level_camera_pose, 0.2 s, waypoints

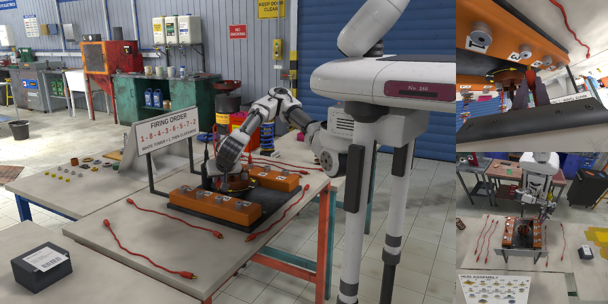R -53 498 1215, -23 70 68, -96 -4 -28, 15. Base. Camera 662, -1 31 95, 100 4 0
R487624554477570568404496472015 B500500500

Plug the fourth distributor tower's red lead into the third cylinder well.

R487626555477569569405499470000
